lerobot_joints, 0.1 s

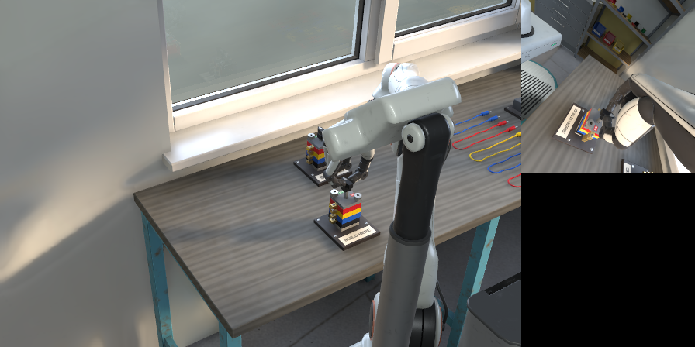R joints 37 27 84 -5 114 -167, 524 -208 131, 1 6 -100, 5 100 6, 1, tips 25 50 154, 26 80 156, 9 64 89, -15 61 80, -31 60 72. Torso joints 348. Base. Camera -514 642 1128, 70 -41 -59, -50 -86 0
{"j1.pos": 37.0, "j2.pos": 27.2, "j3.pos": 83.8, "j4.pos": -4.9, "j5.pos": 114.4, "j6.pos": -167.4, "grip.pos": 1, "thumb_x.pos": 24.6, "thumb_y.pos": 49.9, "thumb_z.pos": 154.0, "index_x.pos": 25.9, "index_y.pos": 80.0, "index_z.pos": 156.3, "middle_x.pos": 9.4, "middle_y.pos": 64.0, "middle_z.pos": 89.0, "ring_x.pos": -14.7, "ring_y.pos": 61.3, "ring_z.pos": 79.5, "little_x.pos": -31.2, "little_y.pos": 59.8, "little_z.pos": 72.1, "t1.pos": 348.1, "forward.pos": 0.0, "left.pos": 0.0, "turn_left.pos": 0.0}

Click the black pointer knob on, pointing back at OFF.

{"j1.pos": 37.0, "j2.pos": 27.8, "j3.pos": 83.7, "j4.pos": -5.0, "j5.pos": 114.7, "j6.pos": -167.9, "grip.pos": 0, "thumb_x.pos": 25.2, "thumb_y.pos": 55.4, "thumb_z.pos": 151.8, "index_x.pos": 27.1, "index_y.pos": 73.9, "index_z.pos": 153.2, "middle_x.pos": 9.4, "middle_y.pos": 63.7, "middle_z.pos": 88.8, "ring_x.pos": -14.6, "ring_y.pos": 61.1, "ring_z.pos": 79.5, "little_x.pos": -30.3, "little_y.pos": 59.3, "little_z.pos": 72.5, "t1.pos": 348.1, "forward.pos": -0.1, "left.pos": 0.0, "turn_left.pos": 0.0}
